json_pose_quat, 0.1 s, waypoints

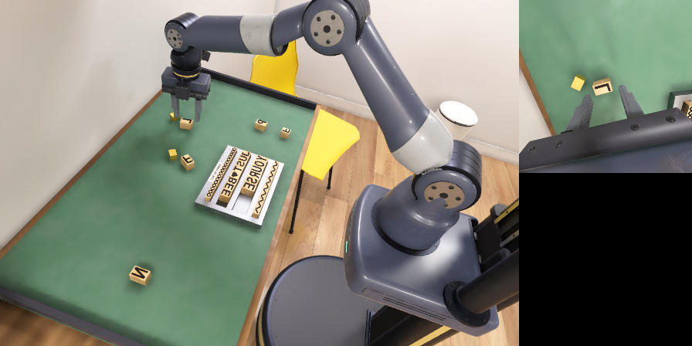R 665 -109 59, -1 0 -100, -98 -18 1, 46. Base. Camera 351 536 627, 9 -68 -73, -94 -29 15
{"arm": {"position": [0.665, -0.109, 0.059], "rotation": [0.001, 0.769, -0.640, -0.003], "gripper": 0.046}, "base": [0.000, 0.000, 0.000]}

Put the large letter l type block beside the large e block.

{"arm": {"position": [0.672, -0.113, 0.055], "rotation": [0.001, 0.770, -0.638, 0.000]}, "base": [0.001, 0.000, -0.001]}
